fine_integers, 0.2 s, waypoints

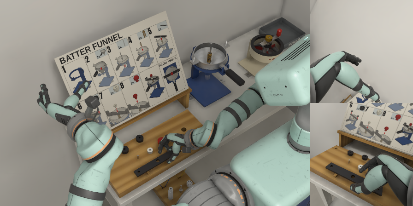R 389 85 77, 0 52 -86, 100 0 0, 22, tips 13 15 105, 13 63 106, 6 36 62. L 413 350 551, 82 -57 -5, -56 -82 14, 81, tips 13 10 103, 18 -89 104, 3 -89 105. Base. Camera -239 542 1230, 55 -37 -75, -57 -82 -1
38860,8548,7728,-19188,-19116,-5354,2191,1250,1503,10451,1261,6306,10575,560,3601,6233,41322,34970,55117,19179,-4553,17411,8060,1268,1026,10333,1784,-8897,10428,342,-8946,10526,0,0,0

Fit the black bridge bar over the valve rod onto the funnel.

40119,9692,5545,-19191,-19115,-5353,2183,1263,1478,10452,1283,6223,10572,560,3609,6200,41334,34970,55114,19170,-4572,17440,8060,1267,1024,10334,1784,-8896,10429,341,-8945,10527,-3,11,5
